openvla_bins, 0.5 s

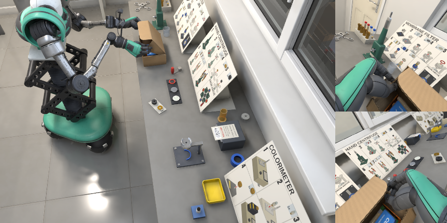R -111 -372 1631, 72 -9 69, 58 63 -52, 2, tips 18 38 123, 24 58 126, 6 53 122, -10 43 56, -22 42 51. L -142 -521 1746, 84 50 21, -30 75 -58, 0, tips 16 -38 125, 16 -53 126, 6 -45 63, -10 -42 56, -22 -42 51. Base. Camera 1933, -1 -62 -78

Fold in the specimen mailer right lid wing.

124 139 132 128 128 128 0 128 128 128 128 127 127 128 129 129 128 128 128 128 128 128 123 131 138 128 128 128 0 128 128 128 128 128 128 128 128 128 128 128 128 128 128 128 128 128 128
